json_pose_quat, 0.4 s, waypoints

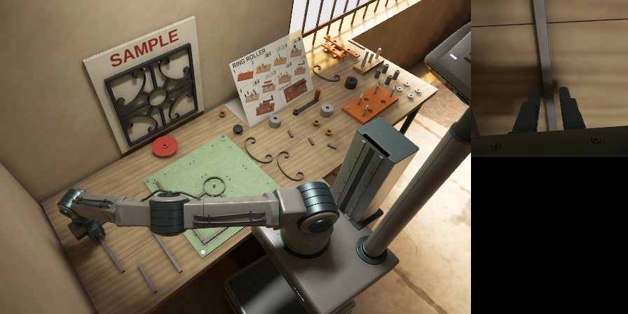R 618 -409 32, -1 0 -100, -99 -17 1, 24. Base. Camera 481 274 1134, -33 -52 -79, -85 52 0
{"arm": {"position": [0.618, -0.409, 0.032], "rotation": [0.002, 0.764, -0.645, -0.004], "gripper": 0.024}, "base": [0.000, 0.000, 0.000]}

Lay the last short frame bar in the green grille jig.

{"arm": {"position": [0.619, -0.409, 0.017], "rotation": [0.002, 0.764, -0.645, -0.001]}}
